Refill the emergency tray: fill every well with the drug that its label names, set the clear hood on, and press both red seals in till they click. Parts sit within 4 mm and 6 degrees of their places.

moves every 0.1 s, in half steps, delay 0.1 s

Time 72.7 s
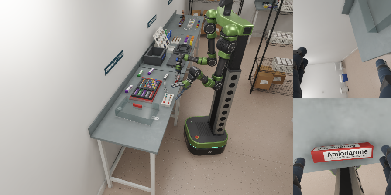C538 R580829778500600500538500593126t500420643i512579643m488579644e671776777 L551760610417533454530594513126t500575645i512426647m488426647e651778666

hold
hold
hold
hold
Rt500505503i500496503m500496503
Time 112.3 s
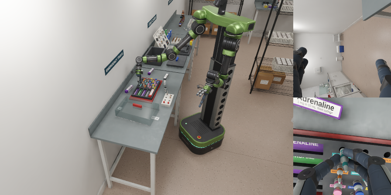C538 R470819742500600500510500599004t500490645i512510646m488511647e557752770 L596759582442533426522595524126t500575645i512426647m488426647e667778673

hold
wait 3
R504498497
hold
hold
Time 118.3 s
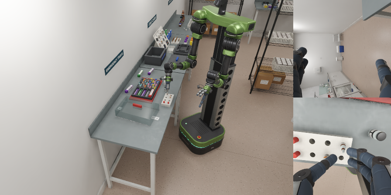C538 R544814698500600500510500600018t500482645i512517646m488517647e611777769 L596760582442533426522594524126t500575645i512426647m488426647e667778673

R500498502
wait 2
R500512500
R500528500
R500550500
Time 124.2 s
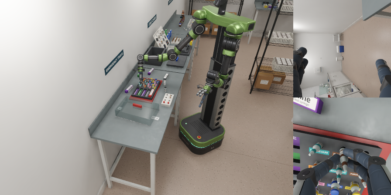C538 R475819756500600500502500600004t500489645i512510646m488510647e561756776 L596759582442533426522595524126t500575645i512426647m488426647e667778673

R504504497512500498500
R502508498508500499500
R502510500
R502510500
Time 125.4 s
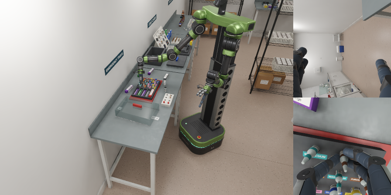C538 R475825755501600505501495600004t500489645i512510646m488510647e560755775 L596759582442533426522594524126t500575645i512426647m488426647e667778673

hold
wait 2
Rt500503499i500497499m500496498
R504496501t500499500i500499500m500499500
Rt500499500i500502500m500502500
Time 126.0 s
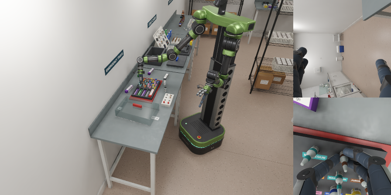C538 R475825755501600505501495600005t500489645i512510646m488510647e560755775 L596759582442533426522595524126t500575645i512426647m488426647e667778673

R502492502t500498500i500503500m500503500
R502478500t500497500i500504500m500504500
R502458500t500495500i500505500m500506500
R502428500
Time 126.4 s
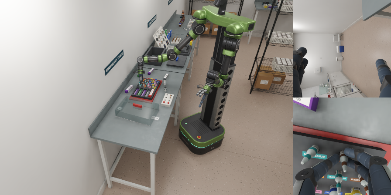C538 R475823755501600505501495600011t500486645i512514646m488514647e561756775 L596759582442533426522595524126t500575645i512426647m488426647e667778673

R506404497m500503500
R525398479
R549410457t500499500
R576436434498500500500
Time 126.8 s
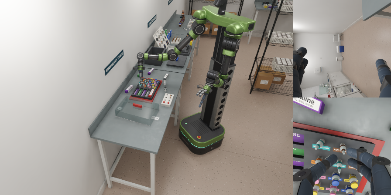C538 R477808754501600505501495600018t500482645i512517646m488517647e564758774 L596759582442533426522595524126t500575645i512426647m488426647e667778673

R593458417
R604478407
R607488402498500498500
R607494402
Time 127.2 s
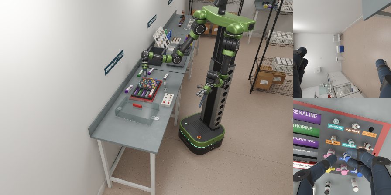C538 R492801740500600504501496600018t500482645i512517646m488517647e576766769 L596759582442533425522595524126t500575645i512426647m488426647e667778673

R605498405498500498500
R605500405
R605502405496500501500
R607504404
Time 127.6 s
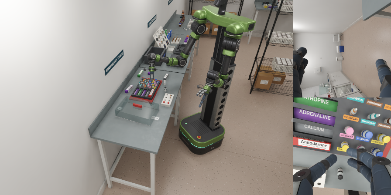C538 R509801723500600504501496600018t500482645i512517646m488517647e589772765 L596760582442533426522594524126t500575645i512426647m488426647e667778673

R607506404
R605510405
R605512405496500499500
R603518405
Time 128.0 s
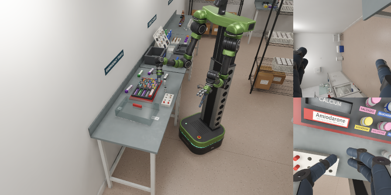C538 R527802706500600503501497600018t500482645i512517646m488517647e599775764 L596760582442533426522595524126t500575645i512426647m488426647e667778673

R604524407
R596532412
R588538422498500500500
R565542442
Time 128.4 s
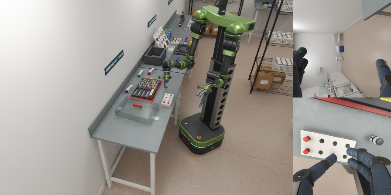C538 R544807690500600501501499600018t500482645i512517646m488517647e606776763 L596760582442533426522594524126t500575645i512426647m488426647e667778673

R542540464
R522528484
R510514496498500500500
hold
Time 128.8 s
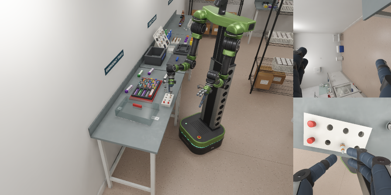C538 R551813684500600501501499600018t500482645i512517646m488517647e609776763 L596760582442533426522594524126t500575645i512426647m488426647e667778672

hold
hold
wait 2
R498500502
hold
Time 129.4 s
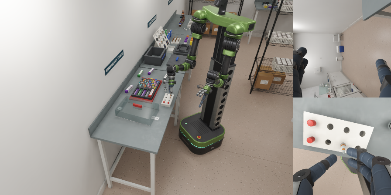C538 R551813684500600500501500600018t500482645i512517646m488517647e609776763 L596760582442533426522594524126t500575645i512426647m488426647e667778673

hold
hold
R501512504
R503526504
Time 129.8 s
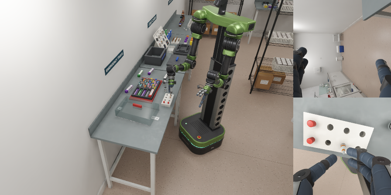C538 R551814684500600500501500600018t500482645i512517646m488517647e609776763 L596760582442533426522594524126t500575645i512426647m488426647e667778673

R503548504
R502562502
R500562502
R502550502
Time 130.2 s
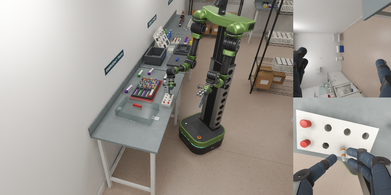C538 R551823684500600501501499600018t500482645i512517646m488517647e610777764 L596760582442533426522594524126t500575645i512426647m488426647e667778673

R502530502
R503514504
hold
hold
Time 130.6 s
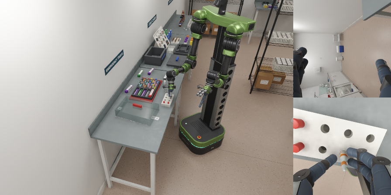C538 R551827684500600500501500600018t500482645i512517646m488517647e610777765 L596760582442533426522594524126t500575645i512426647m488426647e667778672

hold
Rt500504500i500496500m500495500
R500498500
Rt500504500i500496500m500495500
Rt500504500i500495500m500494500
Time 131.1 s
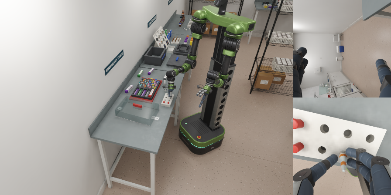C538 R551827684500600500501500600012t500485645i512514646m488514647e610777765 L596760582442533426522594524126t500575645i512426647m488426647e667778673

Rt500504500m500494500
Rt500504500i500495500m500494500
Rt500499500i500495500m500500499
Rt500503499i500498499m500497498
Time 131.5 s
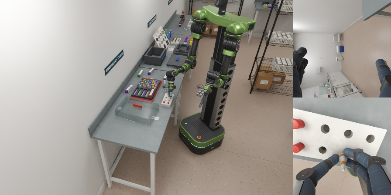C538 R551827684500600500501500600006t500487646i512510647m488510648e610777765 L596760582442533426522594524126t500575645i512426647m488426647e667778673

Rt500507497i500497498m500494497
hold
R500496502
R502482502i500496498
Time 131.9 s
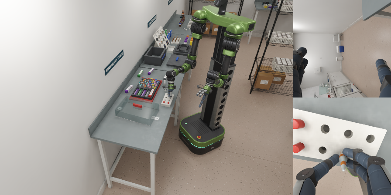C538 R551827684500600500501500600005t500488645i512510646m488510647e610777765 L596760582442533426522594524126t500575645i512426647m488426647e667778672

R503462504
R501434504
R496414511
R472412535
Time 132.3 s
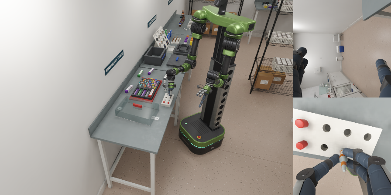C538 R551820684500600500501500600005t500488645i512510646m488510647e609777764 L596760582442533426522595524126t500575645i512426647m488426647e667778673

R448428564
R428450588t500507498m500494498
R418466600t500506498
R415478606
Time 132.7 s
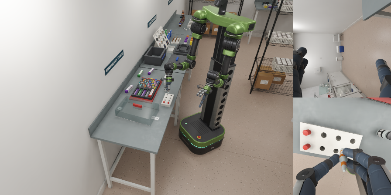C538 R542808694500600500501500600005t500488645i512510646m488510647e606776765 L596760582442533426522594524126t500575645i512426647m488426647e667778673

R413484606500500500500
R415488606
R415492606
R415494606
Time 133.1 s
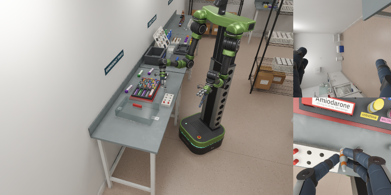C538 R527806712500600499501501600005t500488645i512510646m488510647e600775768 L596760582442533426522595524126t500575645i512426647m488426647e667778673

R415498606
R413500605
R415502604
R415502604
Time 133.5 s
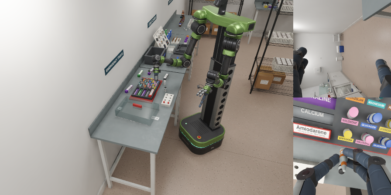C538 R512806730500600499501501600005t500488645i512510646m488510647e591773770 L596760582442533426522595524126t500575645i512426647m488426647e667778673

R415506606
R415510606
R415514606
R417518604
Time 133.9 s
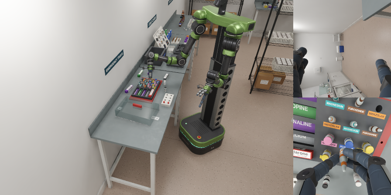C538 R497807748500600500501500600005t500488645i512510646m488510647e580769775 L596760582442533426522594524126t500575645i512426647m488426647e667778673

R418524600t500507497i500495498m500493497
R425532592t500508496i500494498m500492497
R436542578
R459546554
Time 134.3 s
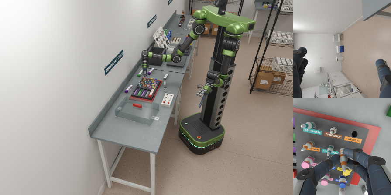C538 R483812764500600500501500600004t500489645i512510646m488510647e568762780 L596759582442533426522595524126t500575645i512426647m488426647e667778673

R480544528t500507497
R496528511
R502514502t500506498i500495498m500493498
Rt500504499i500496499m500494498
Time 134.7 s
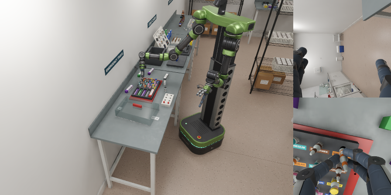C538 R479819770500600500501500600004t500489644i512510646m488510647e566760782 L596759582442533426522595524126t500575645i512426647m488426647e667778673

hold
hold
Rt500505498
hold
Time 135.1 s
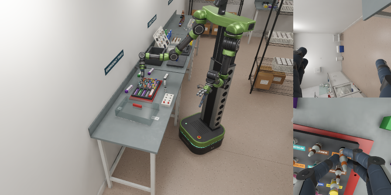C538 R479819770500600500501500600005t500488645i512510647m488510647e566760782 L596759582442533426522595524126t500575645i512426647m488426647e667778673

R504496497
hold
hold
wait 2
R502502500506500501500
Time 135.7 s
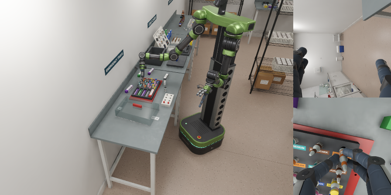C538 R479819769500600500501500600005t500488645i512510647m488510647e566760782 L596759582442533426522595524126t500575645i512426647m488426647e667778673

R502504500510500500500
R504508499510500500500
R504508499
R504510499
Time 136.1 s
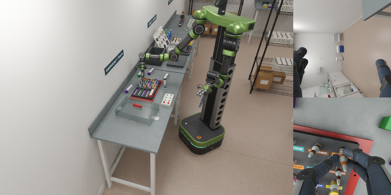C538 R479820769500600505501495600005t500488645i512510647m488510647e566760780 L596759582442533426522595524126t500575645i512426647m488426647e667778673

R502510500
R502512502
R502510502
R502510500
